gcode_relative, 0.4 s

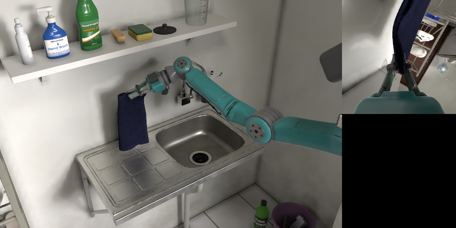R 1181 355 1122, 34 86 -38, -87 13 -47, 3. Camera 87 851 1790, 71 -44 -54, -54 -84 -2

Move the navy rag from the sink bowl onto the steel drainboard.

G91 G1 X-13.0 Y-1.3 Z-6.2 A-1.4 B-2.1 C0.1 S0.0
